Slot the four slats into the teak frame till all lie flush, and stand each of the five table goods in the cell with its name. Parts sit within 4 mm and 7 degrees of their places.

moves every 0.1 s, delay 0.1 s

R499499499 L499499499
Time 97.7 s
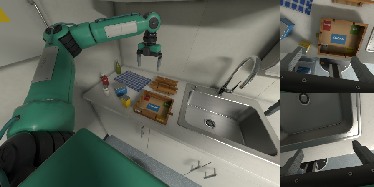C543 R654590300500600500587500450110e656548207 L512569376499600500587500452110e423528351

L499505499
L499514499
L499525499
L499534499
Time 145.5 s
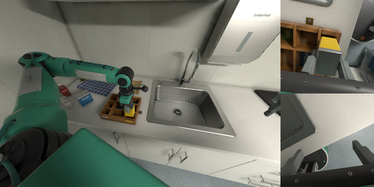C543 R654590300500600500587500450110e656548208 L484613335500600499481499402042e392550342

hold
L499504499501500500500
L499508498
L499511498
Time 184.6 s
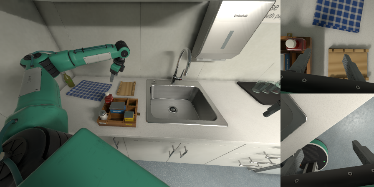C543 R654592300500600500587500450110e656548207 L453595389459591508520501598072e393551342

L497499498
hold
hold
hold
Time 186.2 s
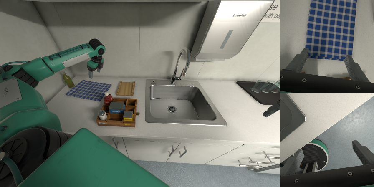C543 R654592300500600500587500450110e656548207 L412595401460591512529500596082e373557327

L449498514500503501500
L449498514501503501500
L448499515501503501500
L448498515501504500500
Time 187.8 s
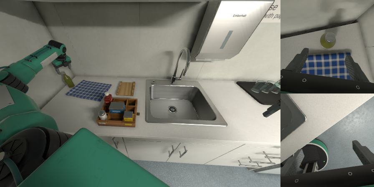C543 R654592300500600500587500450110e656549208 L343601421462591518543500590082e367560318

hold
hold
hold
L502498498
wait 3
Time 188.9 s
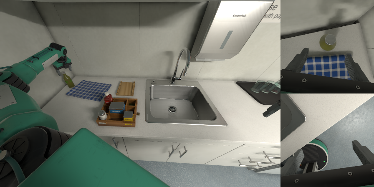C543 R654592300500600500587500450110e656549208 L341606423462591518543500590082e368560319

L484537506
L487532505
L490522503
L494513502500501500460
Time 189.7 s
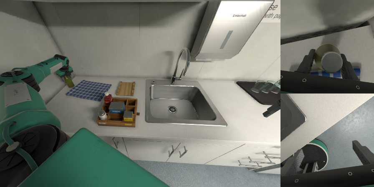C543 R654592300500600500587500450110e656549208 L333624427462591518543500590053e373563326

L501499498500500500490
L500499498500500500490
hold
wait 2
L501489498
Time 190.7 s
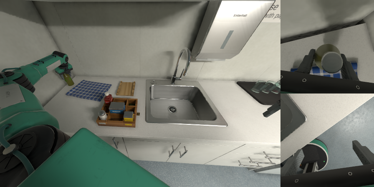C543 R654592300500600500587500450110e656548207 L338617424462590520547500588053e370562322

L548483478500510500500
L550487478500511500500
L550489478500511499500
Re500499502 L550489478500511499500e492506486
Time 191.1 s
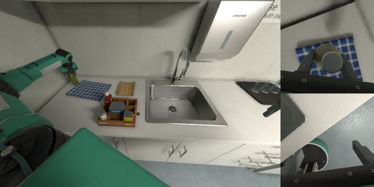C543 R654592300500600500587500450110e656549207 L357611416465590526559500580053e362562311

L551489477500511500500e495506489
L551488477500512500500e496504491
L550489477500512500500e498502495
L551489478500511500500
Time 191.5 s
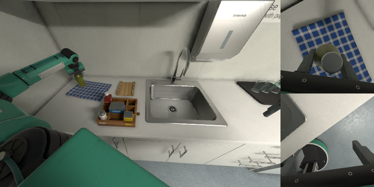C543 R654591300500600500587500450110e656548208 L378607407470590531572500569053e359564305

L551489477500511500500
L551489477500511499500
L551489477500511499500
L551489477500512500500
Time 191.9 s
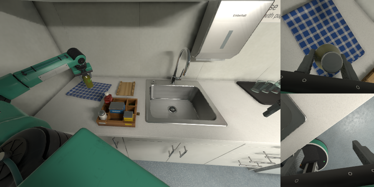C543 R654591300500600500587500450110e656548208 L399603398476590536582499557053e358565304

L551489477500512500500
L551490477500511500500
L552489477500511500500
L551489477500511500500
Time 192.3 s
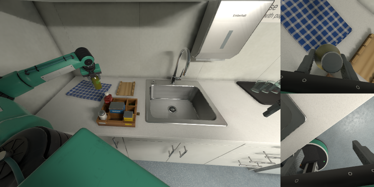C543 R654591300500600500587500450110e656548208 L421599389482590539590500543053e360563307

L551489478499511499500
L550490477499511499500
L551490477500512500500
Re500501502 L550490477500512500500e520486527
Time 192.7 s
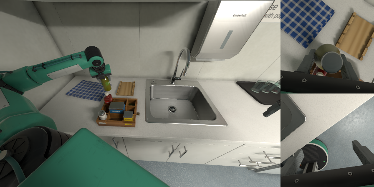C543 R654591300500600500587500450110e656548208 L442595380489590541596500527053e365560316

L550489477500511500500e523482528
L550488477501511500500
L550491476500511500500
L549498477500511499500
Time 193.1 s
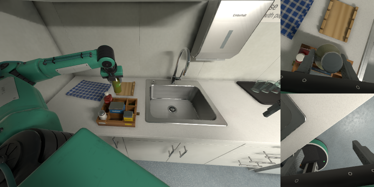C543 R654591300500600500587500450110e656548208 L463591371495590543599500511053e374554327

L546508478500511499500
L537522482500509499500
L527533487500506499500
L514534492500503500500
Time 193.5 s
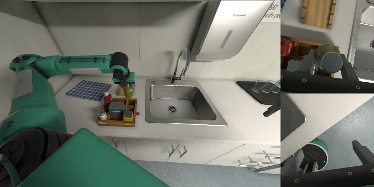C543 R654591300500600500587500450110e656548208 L481597363502590543600499497053e386551338

L505527496e506504506
L500514498
hold
L499498499
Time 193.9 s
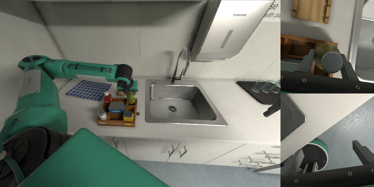C543 R654591300500600500587500450110e656548207 L484607362502590543600500495053e390553341

hold
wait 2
L499498499
L498498499
hold
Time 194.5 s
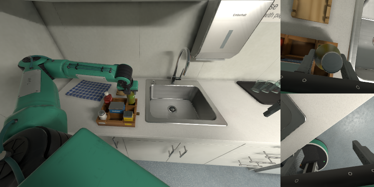C543 R654591300500600500587500450110e656548207 L484607362502590543600500495053e390553341

hold
hold
L499502501
L499505503
L499506502501500501500
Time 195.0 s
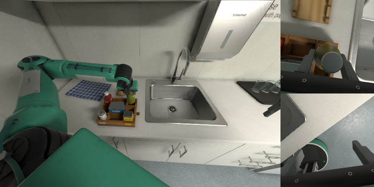C543 R654591300500600500587500450110e656548208 L483608363502590543600500495053e389553341

L499506500
L500507498
L500509498
L499512498
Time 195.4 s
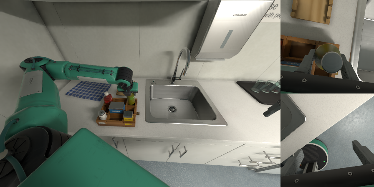C543 R654591300500600500587500450110e656548207 L483611363502590544600501495053e390554341

L499514499
L499514499
L500514498
L500513498
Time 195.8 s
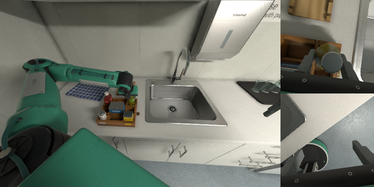C543 R654591300500600500587500450110e656548207 L483617363501590544600501495053e390557342

L500511499
L499505499
hold
hold
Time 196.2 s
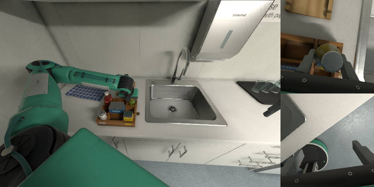C543 R654591300500600500587500450110e656548208 L483622364501590544600501495053e391559343

hold
L499499499500500500500
hold
hold
hold
L499498499
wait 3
L500499499500500500519
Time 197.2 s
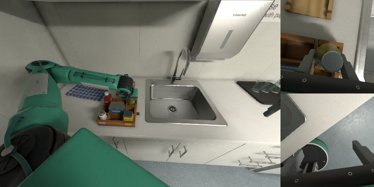C543 R654591300500600500587500450110e656548207 L483622363501590544600501495053e391559342

L500500499
L499501498
L499501498499500499500
hold
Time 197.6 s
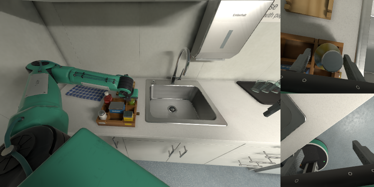C543 R654591300500600500587500450110e656548208 L483622363502590544600501495072e391559342

L499500500500500500500
hold
hold
L500497499
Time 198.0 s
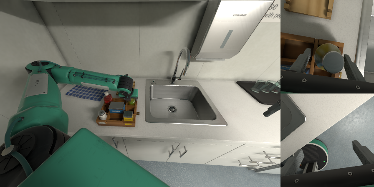C543 R654591300500600500587500450110e656548208 L483622363502590543600500495072e390559342

L500486499
L499473499
L500459499
L502450501499500500515
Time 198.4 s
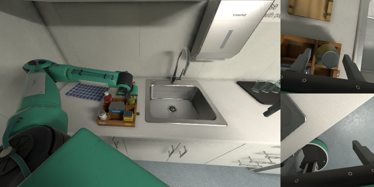C543 R654591300500600500587500450110e656548208 L483615363502590543600500495072e390557342

L509448506495500500500e511480505
L516451512491500501500e519475510
L521454515489500501500
L522457515489500501500
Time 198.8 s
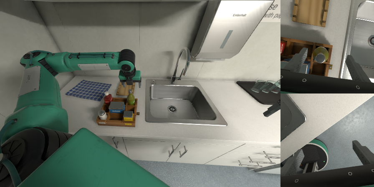C543 R654591300500600500587500450110e656548208 L488593367501594535600500495087e393549343

L518466511491500500500
L513476508493500500500
L506488504496500500500
hold
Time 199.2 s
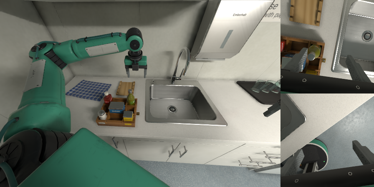C543 R654591300500600500587500450110e656548207 L495580372501597522600500495087e403542347

hold
hold
hold
hold
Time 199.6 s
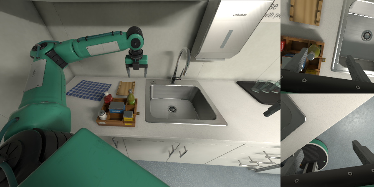C543 R654591300500600500587500450110e656548207 L496580372501598522600500495087e404542348

L499500499
hold
L499500499
hold
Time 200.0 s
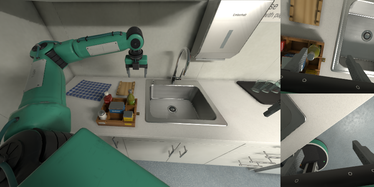C543 R654591300500600500587500450110e656548207 L495580372501598522600500495087e404542348

hold
hold
hold
hold
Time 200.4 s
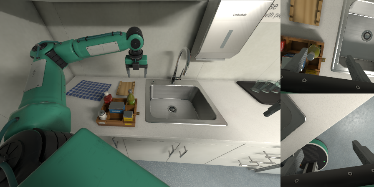C543 R654591300500600500587500450110e656548207 L495581372501598522600500495087e404542348

done
